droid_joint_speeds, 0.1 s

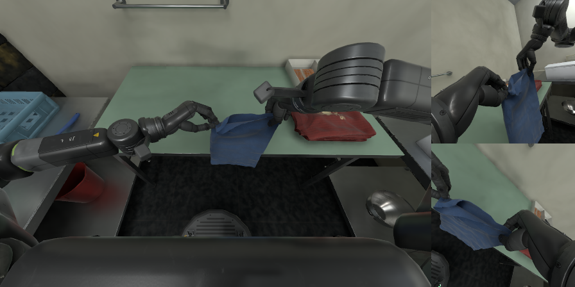R joints 97 53 -75 139 70 -96 80, 363 -159 259, -2 -1 -100, 100 5 -2, 0, tips 15 46 121, 20 58 126, 4 55 125, -13 51 122, -28 53 109. L joints 68 61 -84 134 -20 -9 117, 363 10 249, 11 -80 -58, -58 42 -70, 0, tips 16 -47 122, 21 -59 126, 4 -53 125, -13 -51 121, -27 -53 110. Torso joints 296. Base. Head 0 54. Camera 82 0 574, 55 0 -83, 0 -100 0

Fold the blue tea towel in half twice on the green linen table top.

[-0.20, -0.01, -0.14, 0.05, -0.23, 0.03, 0.12, 1.00, 0.000, 0.000, 0.000, 0.000, 0.000, 0.000, 0.000, 0.000, 0.000, 0.000, 0.000, 0.000, 0.000, 0.000, 0.000, -0.60, -0.06, 0.31, -0.10, -0.29, 0.10, -0.08, 1.00, 0.000, 0.000, 0.000, 0.000, 0.000, 0.000, 0.000, 0.000, 0.000, 0.000, 0.000, 0.000, 0.000, 0.000, 0.000, 0.000, 0.000, 0.000, 0.00, 0.00, 0.00]
